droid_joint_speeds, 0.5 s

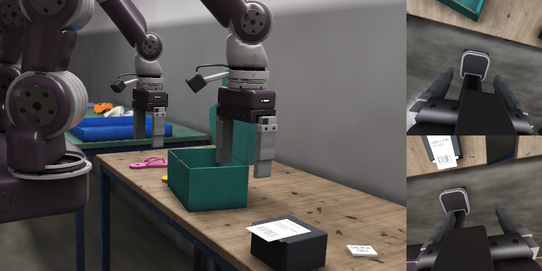R joints 31 7 10 118 0 45 -31, 330 -351 1036, 0 0 -100, 0 -100 0, 94. L joints -24 9 14 117 0 39 24, 351 59 1003, 0 0 -100, 0 -100 0, 94. Torso joints 703. Base. Camera -97 -899 1204, 53 83 -18, 85 -53 3

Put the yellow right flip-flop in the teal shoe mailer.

[-0.02, -0.01, 0.00, 0.01, -0.01, 0.00, 0.02, 0.00, 0.02, 0.00, 0.00, 0.00, 0.01, 0.00, -0.02, 0.00, 0.000, 0.052, 0.076, -0.061]
